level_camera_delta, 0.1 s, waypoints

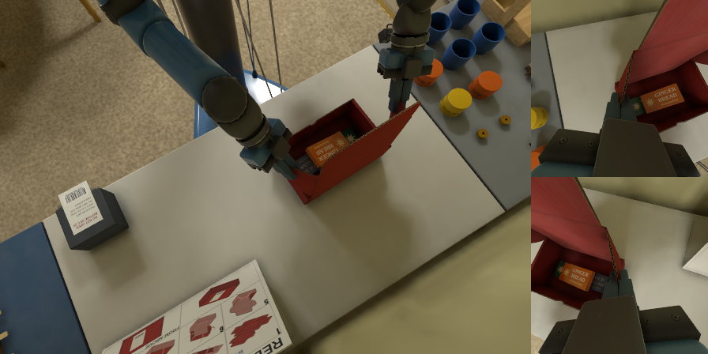R 35 628 183, 52 78 -33, -51 -3 -86, 6. L 279 628 336, 6 79 -61, -100 3 -7, 6. Base. Camera 804, -3 96 26, 100 3 0

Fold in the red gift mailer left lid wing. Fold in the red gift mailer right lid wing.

R500503508495508497494 L493504503495493498494 B500501500
